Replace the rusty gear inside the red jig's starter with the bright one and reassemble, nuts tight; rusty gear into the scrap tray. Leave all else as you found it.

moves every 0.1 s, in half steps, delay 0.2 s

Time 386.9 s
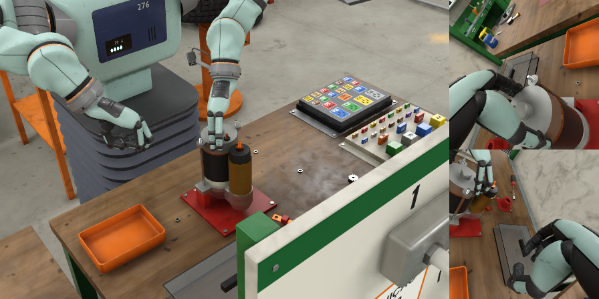C537 R456643428500600500598500480008t515525591i515554592m506536562e363578442 L493661467500600500511500599071t513501605i518417606m503418606e534573535

L500470502
L501456504
L504444509
L511440516500502500500e481452537
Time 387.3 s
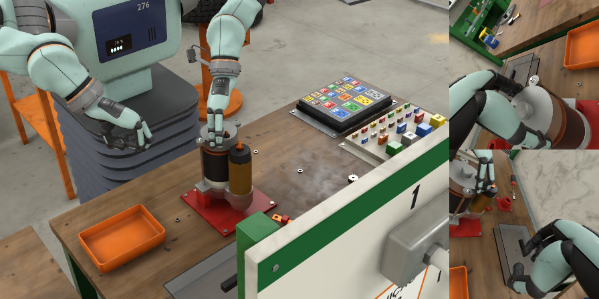C537 R456643428500600500598500480008t515525591i515554592m506536562e363578442 L493657467500600500511500599071t513501605i518417606m503418606e532568538

L529452532500504500500e499464551
L546470549500504500500e520484565
L561488566500506500500e542504579
L571504577500508500500e562532593
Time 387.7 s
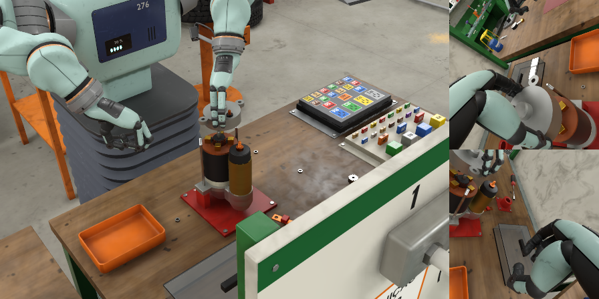C537 R455643428501600500598500480008t515525591i515554592m506536562e363578442 L497647471500600500513500599071t513501605i518417606m503418606e533561550

L571522579502508500500e562548591
L565538574502506500500e558562582
L559554564500506498500e548564568
L552570557500506498500t500473499m501512499e541568555
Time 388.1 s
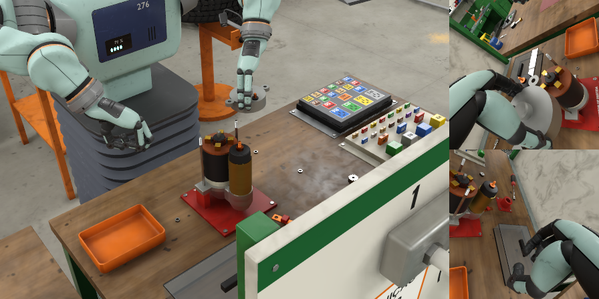C537 R456643428500600500598500480008t515525591i515554592m506536562e363578442 L512650487499600499518501598071t513501605i518417606m503418606e546570570

L547580554502506500500e534570545
L547582552502504500500
L547582552500504498500
L545582551500504498500e516554534
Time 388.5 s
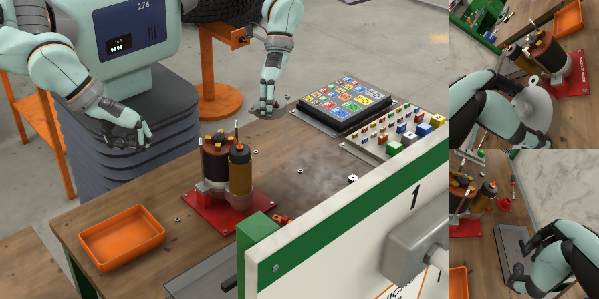C537 R456643428500600500598500480008t515525591i515554592m506536562e363578442 L524666499499600500523500597070t512501605i518417606m503418605e553584581

L543582551500506500500e513554529
L542580549e510548522
L533574539500504500500
L525564527
